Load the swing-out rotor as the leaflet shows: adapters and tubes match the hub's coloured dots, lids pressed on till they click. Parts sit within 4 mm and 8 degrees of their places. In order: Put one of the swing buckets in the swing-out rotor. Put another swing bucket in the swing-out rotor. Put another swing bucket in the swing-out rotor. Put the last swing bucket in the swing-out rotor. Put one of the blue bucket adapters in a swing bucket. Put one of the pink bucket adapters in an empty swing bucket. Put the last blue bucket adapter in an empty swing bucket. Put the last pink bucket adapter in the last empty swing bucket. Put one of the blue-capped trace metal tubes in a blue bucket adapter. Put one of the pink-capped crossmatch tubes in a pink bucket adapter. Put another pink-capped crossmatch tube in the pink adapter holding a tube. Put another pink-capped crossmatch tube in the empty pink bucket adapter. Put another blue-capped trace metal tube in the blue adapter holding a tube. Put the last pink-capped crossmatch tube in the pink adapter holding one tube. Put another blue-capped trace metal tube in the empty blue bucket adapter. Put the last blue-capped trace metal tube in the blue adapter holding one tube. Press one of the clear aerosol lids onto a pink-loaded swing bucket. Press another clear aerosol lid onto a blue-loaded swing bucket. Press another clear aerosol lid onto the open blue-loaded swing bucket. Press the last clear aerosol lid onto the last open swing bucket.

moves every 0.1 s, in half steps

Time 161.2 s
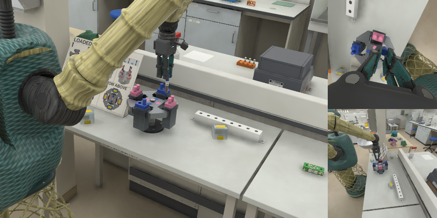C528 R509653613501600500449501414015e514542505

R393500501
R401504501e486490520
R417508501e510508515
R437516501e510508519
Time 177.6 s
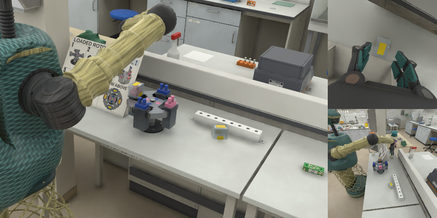C528 R465699716500600499590500456064e503600608

R498530508
R498514503
hold
R500500500
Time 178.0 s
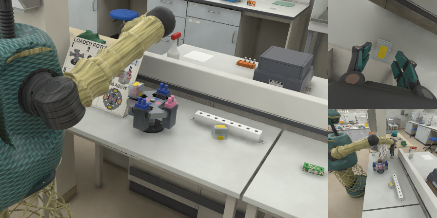C528 R464702717500600500590500456065e502602610

hold
hold
R500514500
R498530499
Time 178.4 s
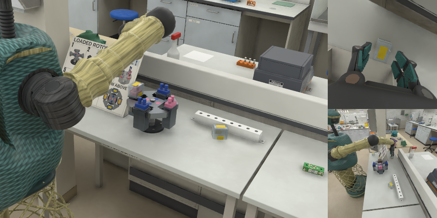C528 R464704717500600500590500456064e502603610

R498540499
R498538499
R498530499
R499518502
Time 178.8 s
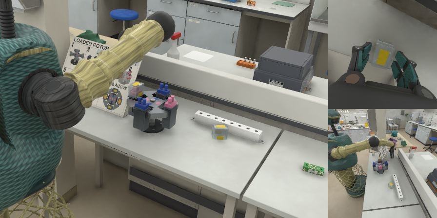C528 R464711717500600500590500456065e502607611

R500508500
hold
R500500500
R500500500500500500473
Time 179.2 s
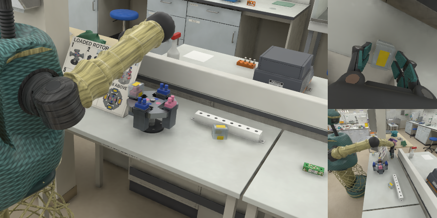C528 R464712717500600500590500456064e502608612

hold
hold
hold
hold
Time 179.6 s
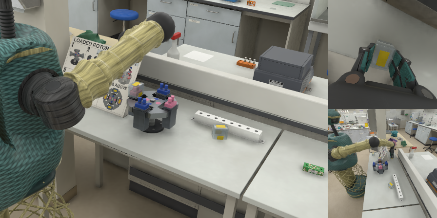C528 R464712717500600500590500456046e502608612

hold
R502478501
R505458499500498500500
R520446493500490500500
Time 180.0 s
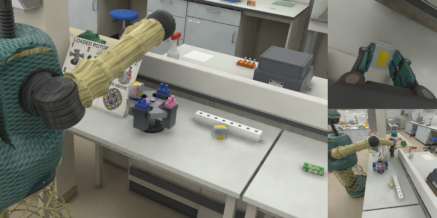C528 R465706717500600500591500458046e502606611

R535448490500482500500
R550452485498478499500
R559456481498474499500
R566454473500468500500
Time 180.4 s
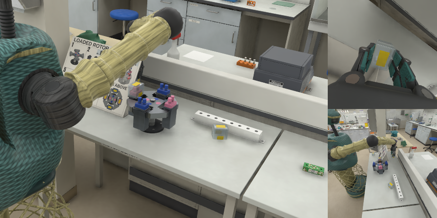C528 R476696713500600500597500475046e508601604

R571454469500464500500
R573456461500462500500
R570458457498462499500
R566456453498464499500
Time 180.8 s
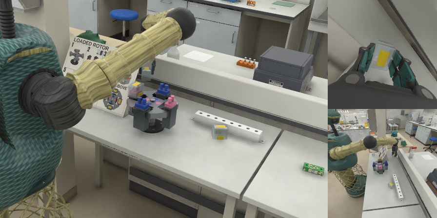C528 R492687705501600500600499503046e519598593

R562456448497464501500
R556458442499464502500
R550458436500462500500
R544456431498462499500
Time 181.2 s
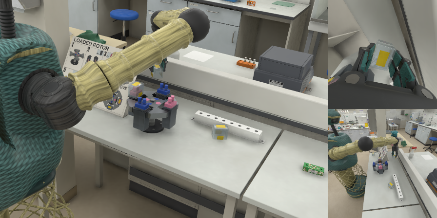C528 R504678692500600501595500530046e529595579

R537456427498464499500
R529458425497464501500
R524458422497462501500
R516456419497462501500
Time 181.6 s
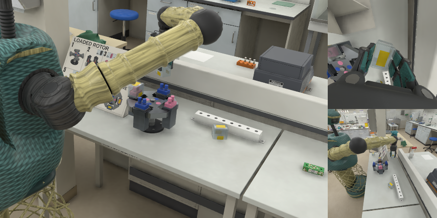C528 R511669676500600500583499555046e537591562

R509458420500464500500
R503466421500464500500
R499476421497466501500
R495486428497468501500
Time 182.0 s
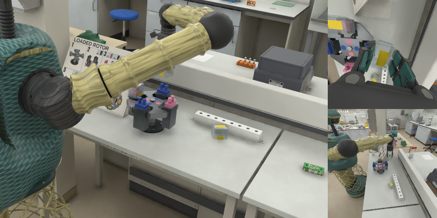C528 R512662659500600501566499575046e543588545

R493494436497470501500
R491506447497476501500
R492514458497482501500
R493518473500488500500
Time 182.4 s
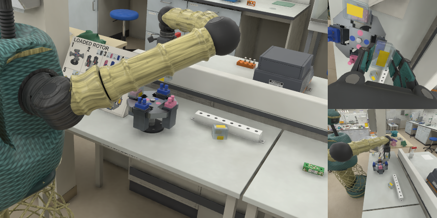C528 R511663648500600500552500585046e546589534

R496518486500494500500
R498512496
hold
hold
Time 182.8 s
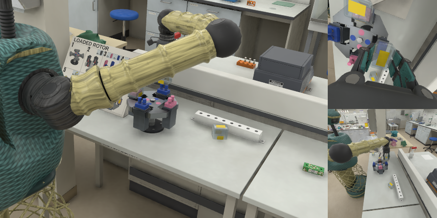C528 R510666647500600500551500586046e547590533

hold
hold
R501502498
R503506495
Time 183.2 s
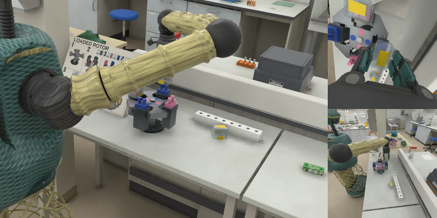C528 R511666647500600500551500586046e547591533

R503518495
R502530497
R500542500
R500546500
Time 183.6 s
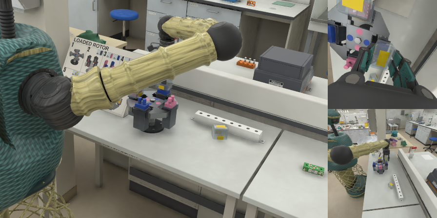C528 R511673646500600500551500586046e548593533

R498538499
R498528499
R497518501
R499514502
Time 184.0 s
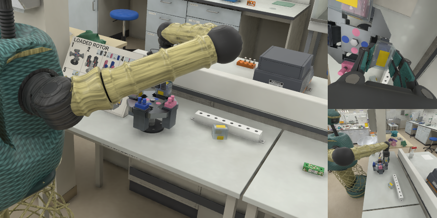C528 R511679646500600500551500586046e549596534

R500512500
R500514500
R500520500
R500524500
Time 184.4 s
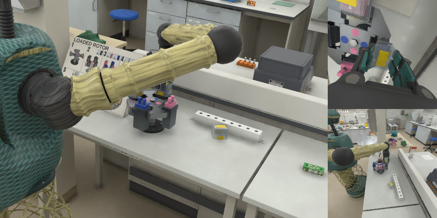C528 R511680646500600500551499586046e549596534

hold
hold
hold
R500512500
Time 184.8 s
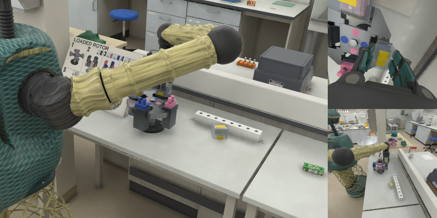C528 R511680646500600501551499586046e549596534

R500504500498500499510
R500500500498500499509
R500498500
R499494502500500500500
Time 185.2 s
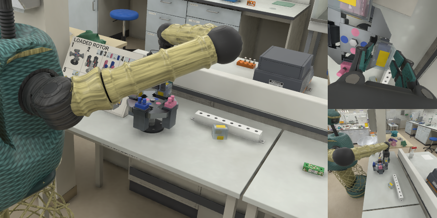C528 R511680646500600500551500586055e549596534

hold
hold
R500500500
hold
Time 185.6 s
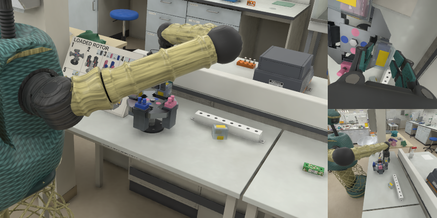C528 R511679646500600500551500586055e549596534

hold
R500480500
R497462498
R485456494
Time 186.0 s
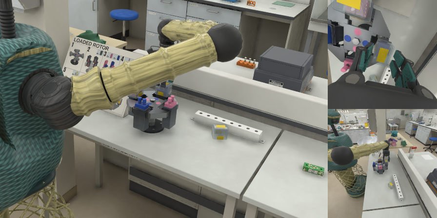C528 R511674646500600500551500586055e548594533

R470464488500500500509
R445476480500502500500
R418488470499504502500
R401494467499504502500
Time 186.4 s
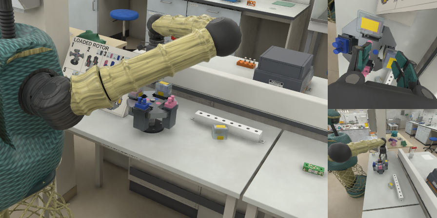C528 R497670640500600500553500585064e547589532

R396496468500506500500
R391500473
R389500476499504502500e481480537
R390500483499506502500
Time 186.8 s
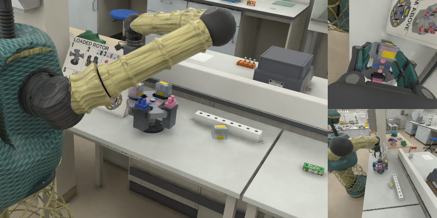C528 R477670635501600500555499583064e543583537

R391504489499506502500
R390510495499504502500
R389516501499504502500
R393526506499504502500
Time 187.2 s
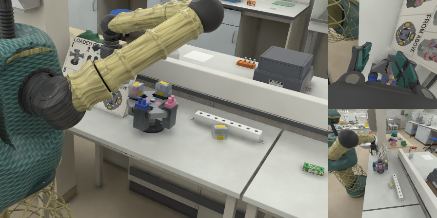C528 R454672633501600500559500581064e535578551

R395534511501504503500
R396538517501504503500
R399540520500504500500
R401542529500504500500
